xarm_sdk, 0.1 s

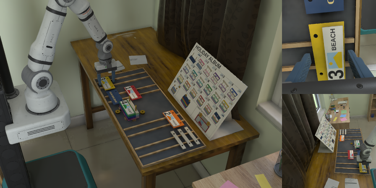R 423 100 32, 0 0 -100, -100 1 0, 67. Camera -32 -1389 1112, 32 73 -60, 92 -40 1
arm.set_servo_cartesian([422.9, 99.8, 31.8, 179.8, -0.2, -90.4])
arm.set_gripper_position(520)

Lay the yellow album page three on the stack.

arm.set_servo_cartesian([423.1, 99.8, 28.6, 179.9, -0.1, -90.4])
